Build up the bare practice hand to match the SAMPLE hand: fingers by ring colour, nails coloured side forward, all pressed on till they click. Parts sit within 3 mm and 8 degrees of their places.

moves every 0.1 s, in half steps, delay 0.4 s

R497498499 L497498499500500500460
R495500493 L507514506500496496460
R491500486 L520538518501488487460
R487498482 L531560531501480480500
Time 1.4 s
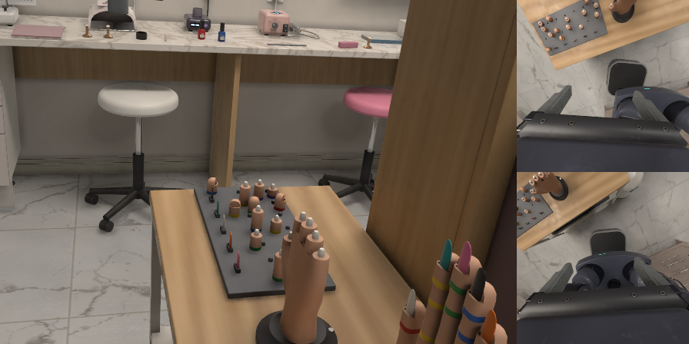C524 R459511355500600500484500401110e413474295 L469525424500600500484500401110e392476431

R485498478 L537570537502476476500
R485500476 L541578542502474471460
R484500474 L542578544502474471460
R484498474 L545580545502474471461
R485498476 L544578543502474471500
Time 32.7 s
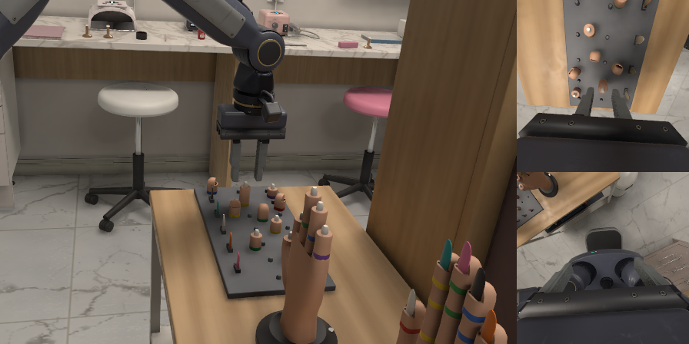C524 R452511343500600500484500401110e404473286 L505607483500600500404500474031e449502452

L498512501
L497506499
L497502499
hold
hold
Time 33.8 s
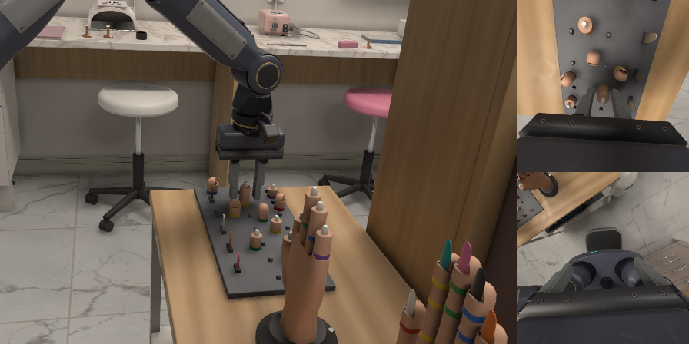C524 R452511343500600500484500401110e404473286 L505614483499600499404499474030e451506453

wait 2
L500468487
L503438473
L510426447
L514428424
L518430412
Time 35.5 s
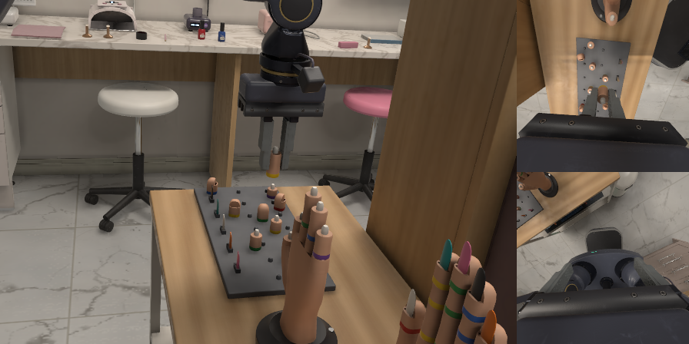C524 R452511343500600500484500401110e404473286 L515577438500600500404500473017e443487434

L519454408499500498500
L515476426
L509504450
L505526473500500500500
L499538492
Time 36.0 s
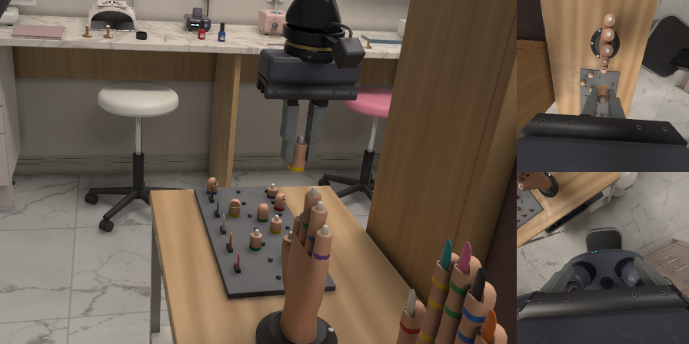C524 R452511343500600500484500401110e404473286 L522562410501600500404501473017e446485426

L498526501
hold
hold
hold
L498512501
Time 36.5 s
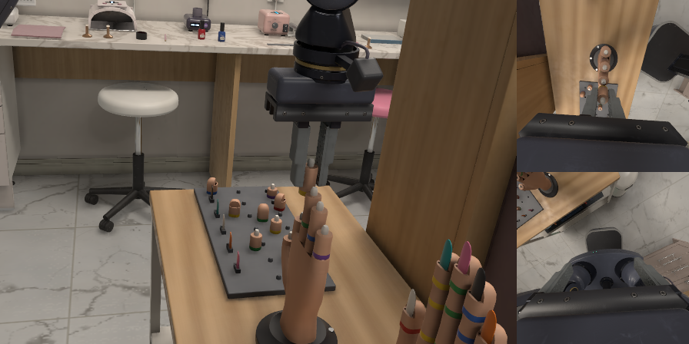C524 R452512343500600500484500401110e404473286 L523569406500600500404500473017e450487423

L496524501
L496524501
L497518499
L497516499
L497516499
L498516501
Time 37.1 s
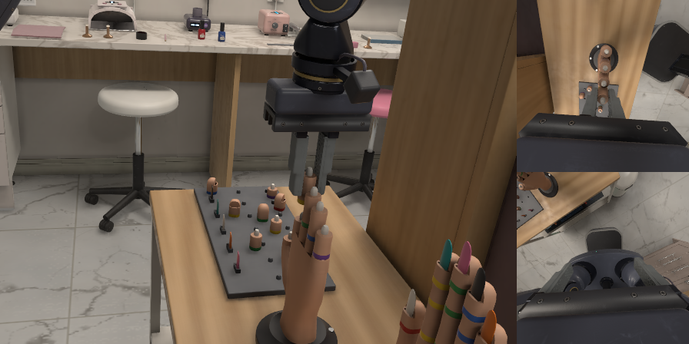C524 R452511343500600500484500401110e404473286 L523572406500600500404500473017e451487424

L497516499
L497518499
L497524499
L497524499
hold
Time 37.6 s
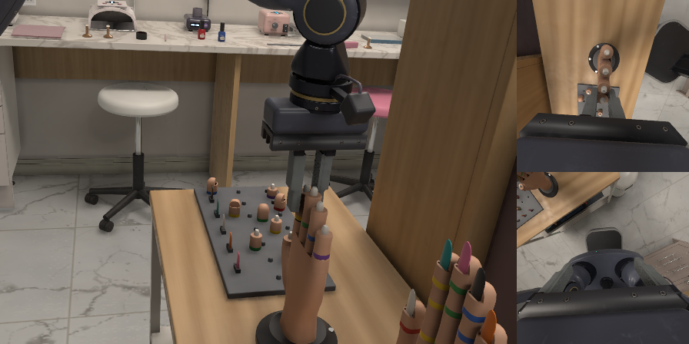C524 R452511343500600500484500401110e404473286 L523576406501600500404501473017e452488424

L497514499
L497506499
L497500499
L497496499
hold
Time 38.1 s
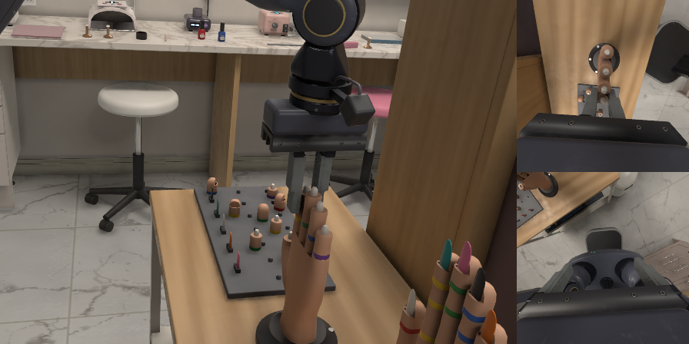C524 R452512343500600500484500401110e404473286 L523577406501600500404501473017e452488424

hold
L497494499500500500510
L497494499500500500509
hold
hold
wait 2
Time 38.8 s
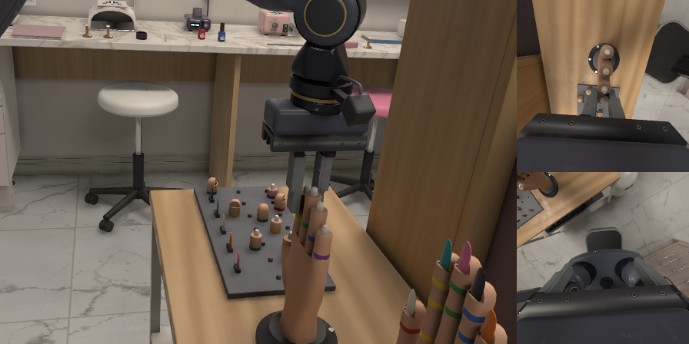C524 R452511343500600500484500401110e404473286 L523577406500600500404500473017e452488424

L497486499
L497460499
L497450510500500500505
L497464527
L499496549
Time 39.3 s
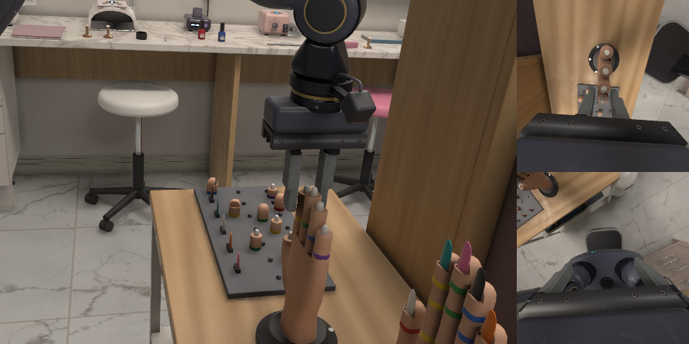C524 R452511343500600500484500401110e404473286 L523574406500600500404500473026e451488424

L500530573
L499556584
L499568584
L499574577
L499580571
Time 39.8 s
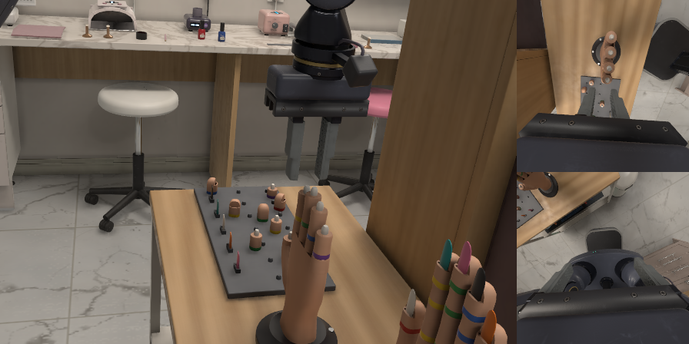C524 R452511343500600500484500401110e404473286 L523571416500600500404500473031e449487427

L497580561
L497580550
L497572533
L499554513
L499532503
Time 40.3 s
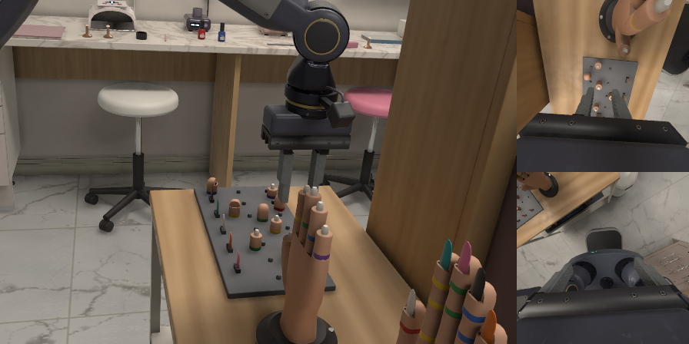C524 R452511343500600500484500401110e404473286 L523594438500600500404500473031e454495434

L498512501
hold
hold
hold
hold
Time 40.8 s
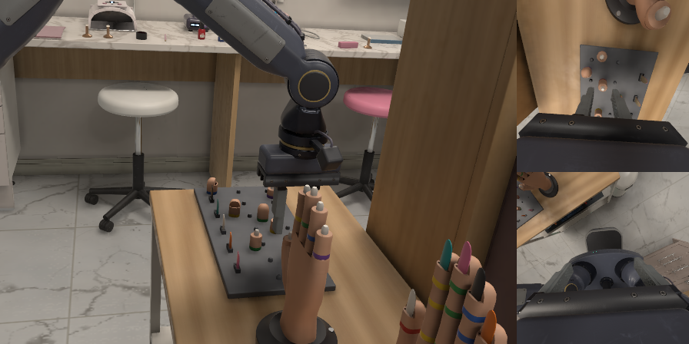C524 R452511343500600500484500401110e404473286 L523605441500600500404500473031e459500437

L499518496
L499536496501500502500
L499540496
L499530498
L497518499
L497508499
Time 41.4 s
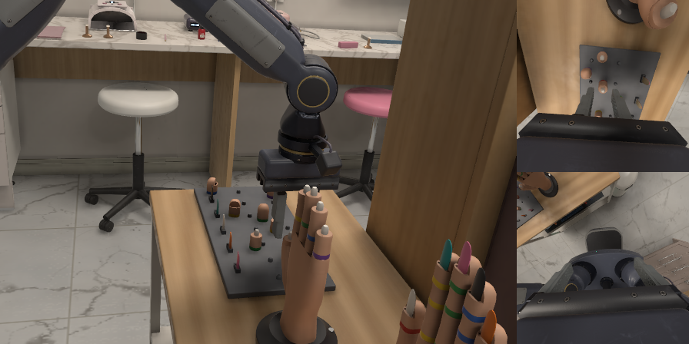C524 R452511343500600500484500401110e404473286 L523609441499600500404499473031e461502437

hold
L498498501
L498498501500500500469
L497498499
hold
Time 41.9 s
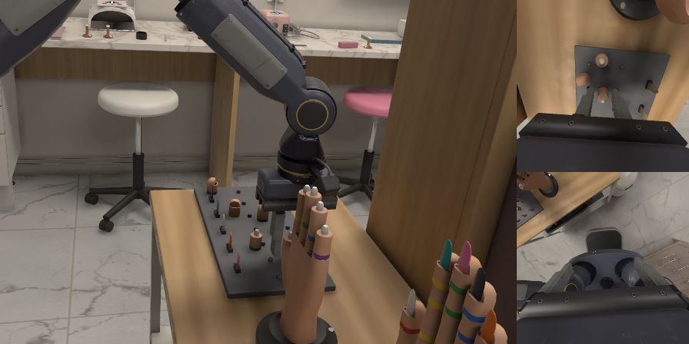C524 R452511343500600500484500401110e404473286 L523614441499600500404499473031e463505437

hold
hold
hold
hold
hold
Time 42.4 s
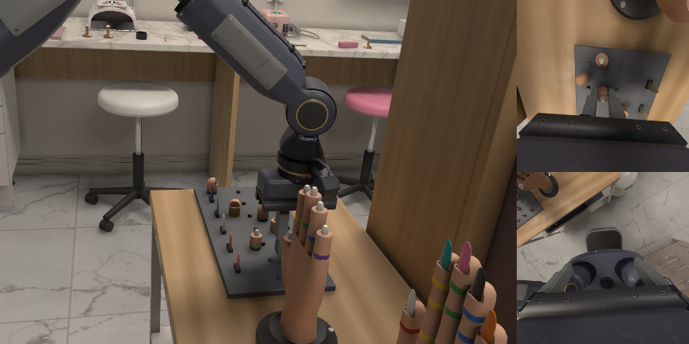C524 R452511343500600500484500401110e404473286 L523614441499600500404499473017e463505437

L497468493
L496436484
L495414470501500497500
L494408455
L495404446
L495406446
L494406445
L492410443
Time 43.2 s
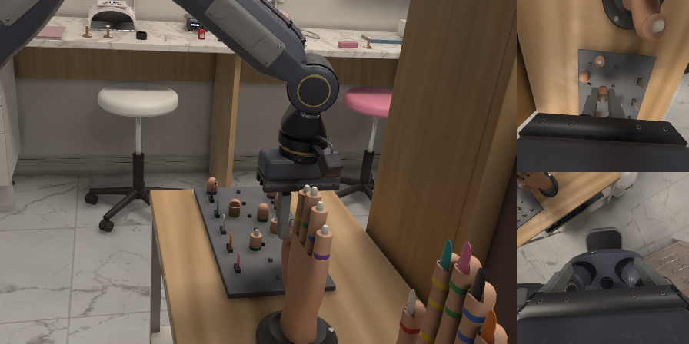C524 R452511343500600500484500401110e404473286 L523600437501600501404501473017e456496434

L493412443
L492424445
L494454455
L495494470
L498532484
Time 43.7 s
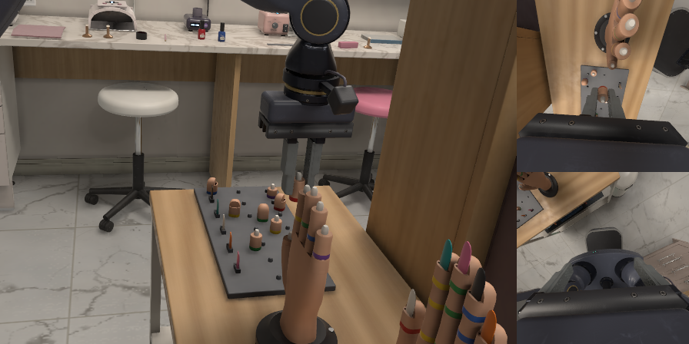C524 R452511343500600500484500401110e404473286 L521575422500600501404501473017e448487428

L498556494
L498556501
L498546501499500498500
L497524499
L497506499
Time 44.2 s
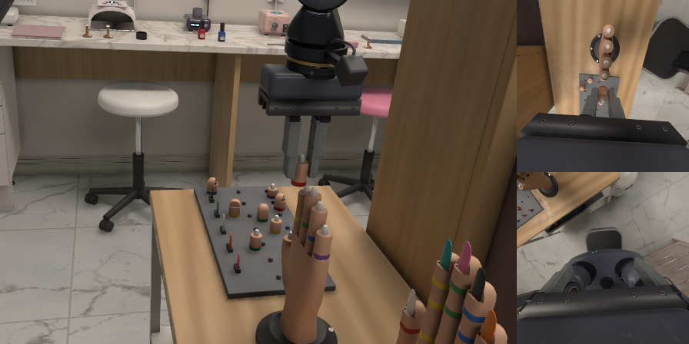C524 R452512343500600500484500401110e404473286 L521574413500600501404500473017e449487426

hold
hold
L497512499
L498524501501500502500
L498524501
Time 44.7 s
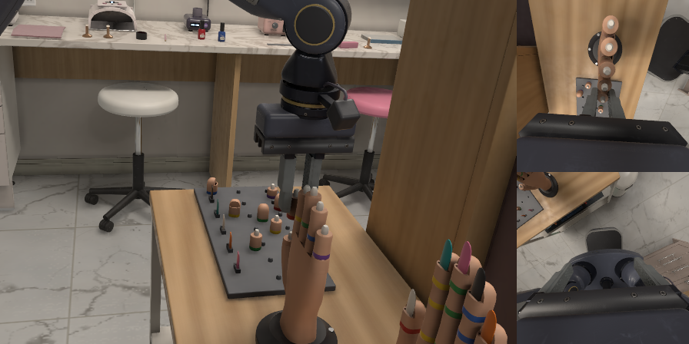C524 R452511343500600500484500401110e404473286 L521580413501600500404501473017e451488426

L498518501
L496516500
L497516499
L497516499
L497516499
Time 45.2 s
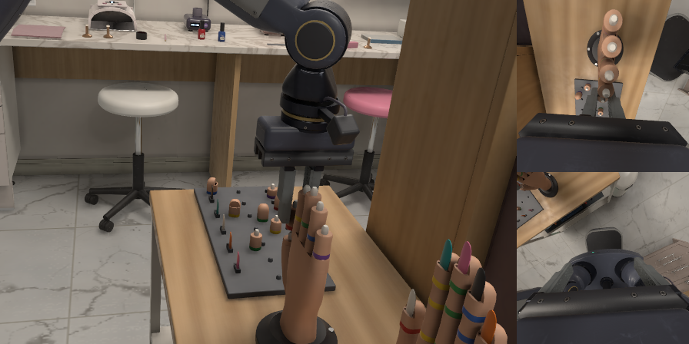C524 R452511343500600500484500401110e404473286 L521585414500600500404500473017e453490426

L497518499
L497524499
hold
hold
L497514499
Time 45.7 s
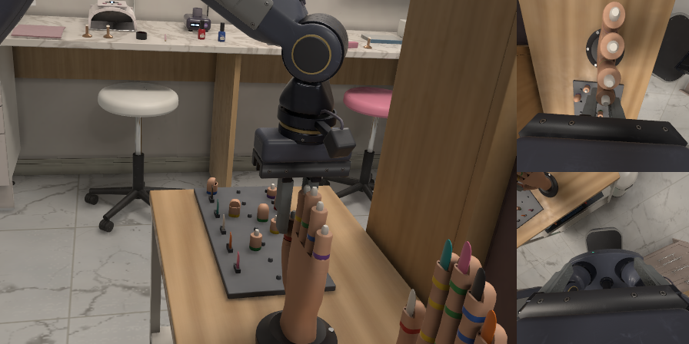C524 R452511343500600500484500401110e404473286 L521588413500600501404500473017e454491426

L497506499
L497500499
L497496499
L497494499
hold
hold
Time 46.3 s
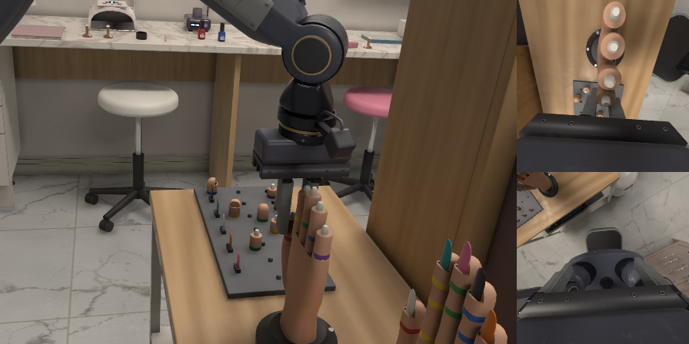C524 R452512343500600500484500401110e404474286 L521588413500600500404500473017e454491426

L497498499
hold
L497498499500500500500
hold
L497498499500500500510
L497498499500500500509
hold
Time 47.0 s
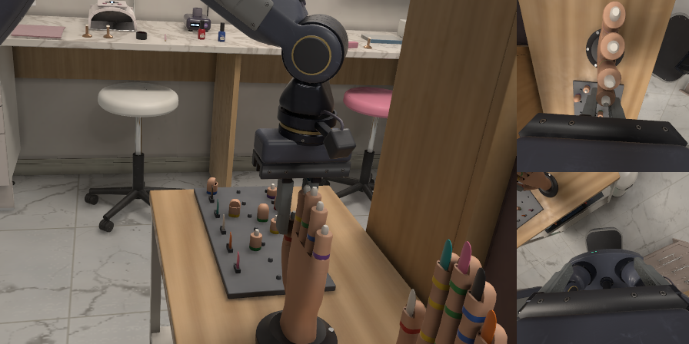C524 R452511343500600500484500401110e404473286 L521588413500600500404500473017e454490426

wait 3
L498486501500500500505
L499460503
L498450518
L496474551
L495504583
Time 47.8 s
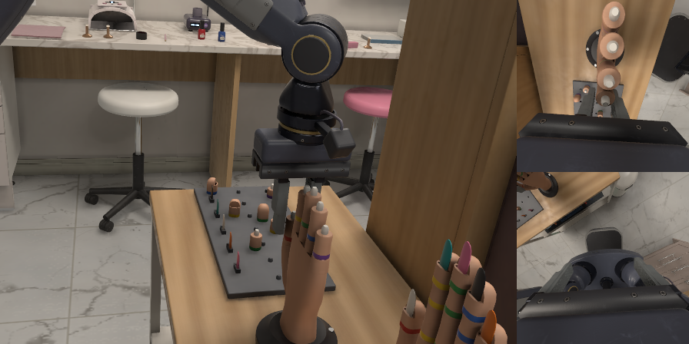C524 R452511343500600500484500401110e404473286 L521587414500600500404500473026e453490426

L493522601
L494526603
L495526605500500500500
L494526603
L495528605
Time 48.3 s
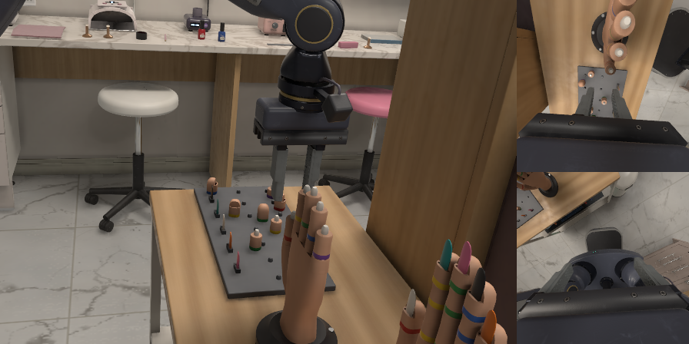C524 R452511343500600500484500401110e404473286 L520583430500600500404500473031e450490432

L494530603
L495532605
L493532601
L494532603
L494532598
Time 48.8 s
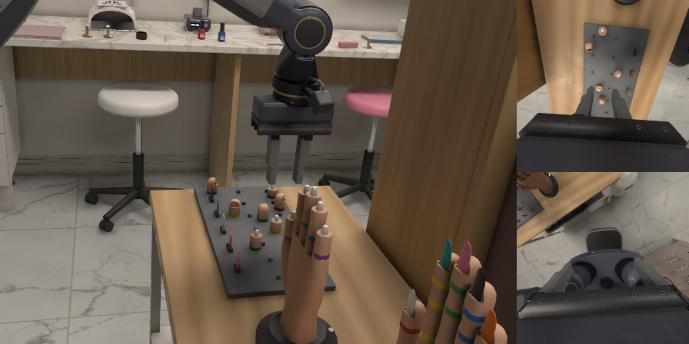C524 R452511343500600500484500401110e404473286 L519592459500600500404500473031e452497441

L494534592
L496532574
L497530548
L497526525
L497514510
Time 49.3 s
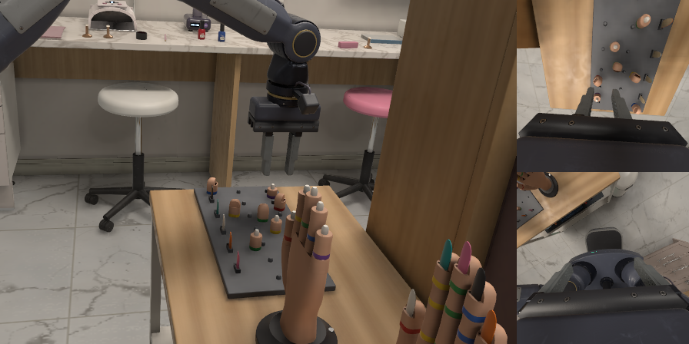C524 R452511344500600500484500401110e404473286 L517602488500600500404499473031e455509452

hold
hold
L499496498500500500500
hold
L499504498
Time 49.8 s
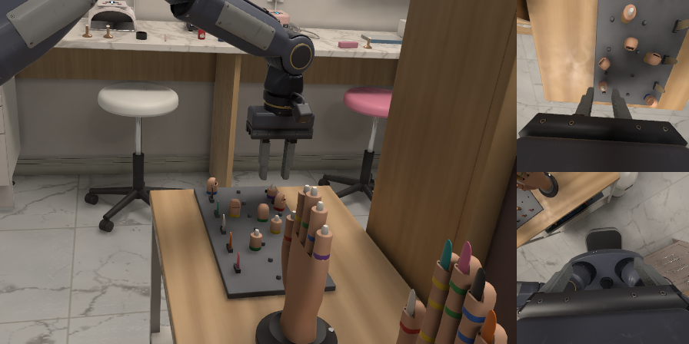C524 R452511343500600500484500401110e403473286 L517607494500600500404500473031e457515456

L497518497
L497528497
L497528499
L497522499
L497512499
hold
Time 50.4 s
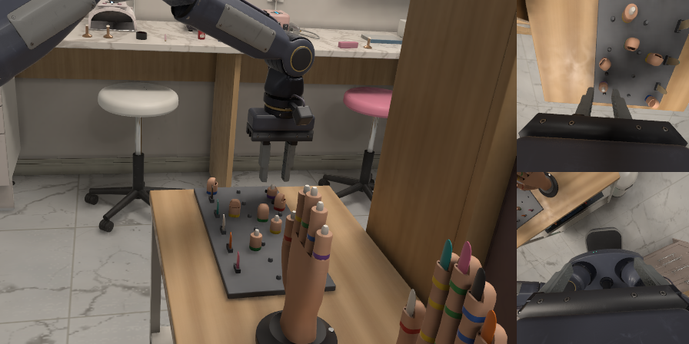C524 R452511343500600500484500401110e404473286 L517610493500600500404500473031e457517456

hold
L499498498500500500469
hold
hold
L497498499
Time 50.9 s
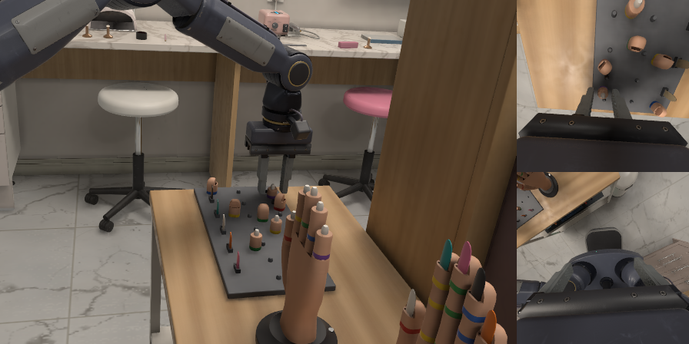C524 R452511343500600500484500401110e404473286 L517614493500600500404500473031e458519457

hold
hold
hold
hold
L498466494
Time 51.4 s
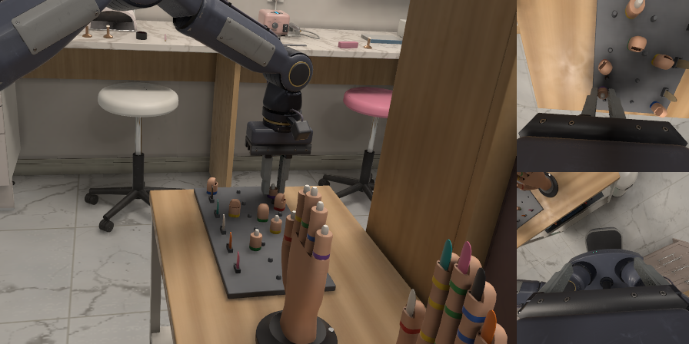C524 R452511343500600500484500401110e404473286 L517615493500600500404499473018e458519457

L499434485
L500418461
L505418438
L505422423
L505432417500500500500
L506436408
L505440406
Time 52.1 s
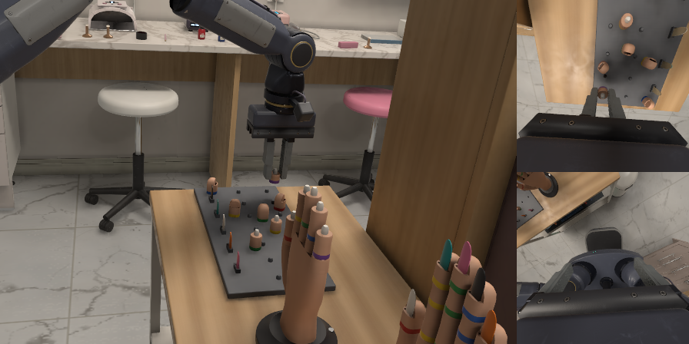C524 R452511343500600500484500401110e404473286 L518601488500600500404500473018e455508452

L505444406
L506448408
L507450405
L508452401
L506456402
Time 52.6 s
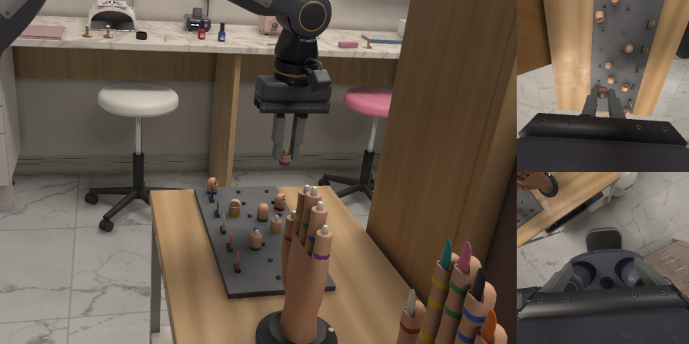C524 R452511343500600500484500401110e404473286 L520584464500600500404500473018e450495441

L506458402
L507458399
L507460399
L508462397
L508468397
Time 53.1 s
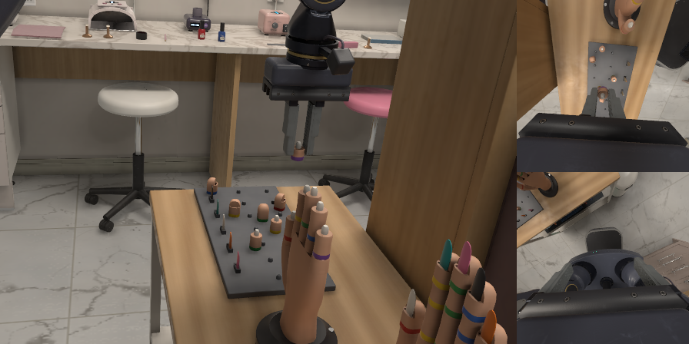C524 R452511343500600500484500401110e404473286 L523570436500600500404500473018e448489432

L507470395499500498500
L507476399
L506488404
L505502417
L502518444
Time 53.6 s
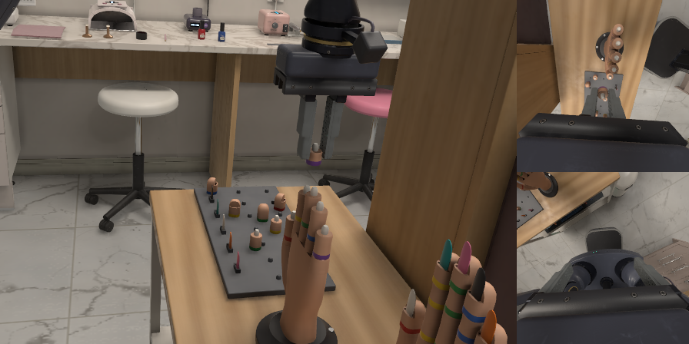C524 R452512343500600500484500401110e404473286 L526561408500600500404500473018e450487423

L500528472
L498520490
hold
hold
hold
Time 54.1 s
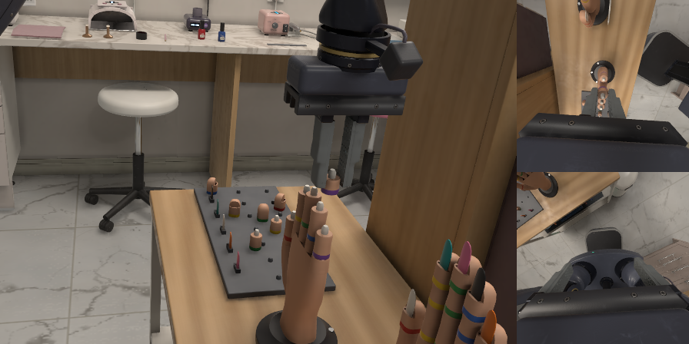C524 R452511343500600500484500401110e404473286 L527563389500600500404500473018e455489416

hold
L498512501
L499526503501500502500
L499528503
L498522501
L497516499
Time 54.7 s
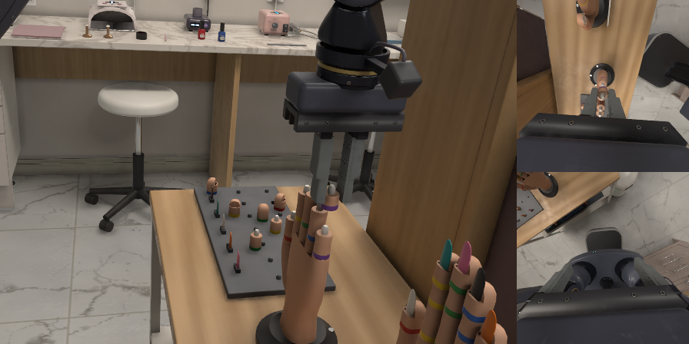C524 R452511343500600500484500401110e404473286 L527566389500600500404500473018e455489416

L497514499
L498516501
L498516501
L498520501
L498526501
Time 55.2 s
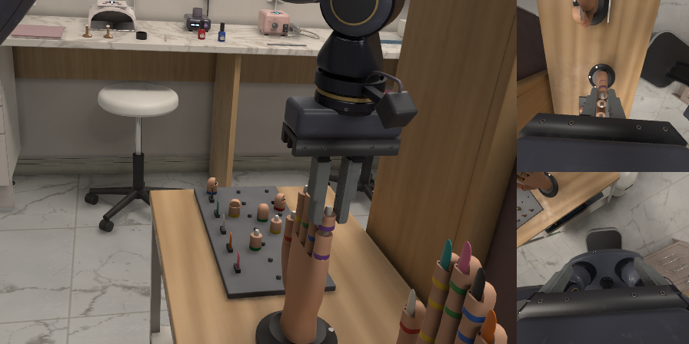C524 R452511343500600500484500401110e404473286 L527572389500600500404500473018e457490416

hold
L498522501
L498512501
L498504501
L498498501
